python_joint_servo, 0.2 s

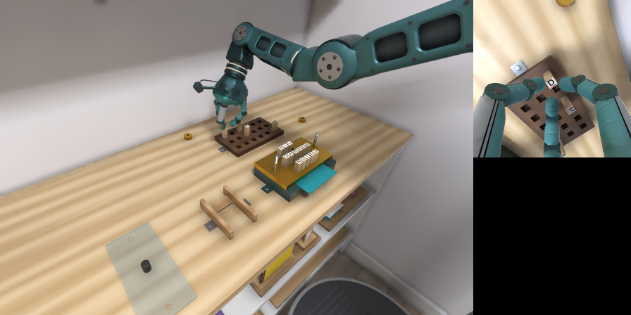R joints -7 52 44 35 -101 65, 643 125 875, 22 1 -98, 54 -83 11, 23, tips 0 -19 152, 17 10 152, -17 10 153. Torso joints 664. Base. Camera 95 487 1261, 62 -47 -63, -58 -81 2
arm.servo_j([-0.116, 0.905, 0.770, 0.609, -1.771, 1.129])
arm.gripper.move(0.023)
arm.move_thumb(0.000, -0.019, 0.152)
arm.move_index(0.017, 0.010, 0.152)
arm.move_middle(-0.017, 0.010, 0.153)
torso.move(0.664)
base.move(0.000, 0.000, 0.000)

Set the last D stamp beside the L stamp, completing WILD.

arm.servo_j([-0.115, 0.919, 0.680, 0.602, -1.715, 1.070])
arm.move_index(0.017, 0.009, 0.152)
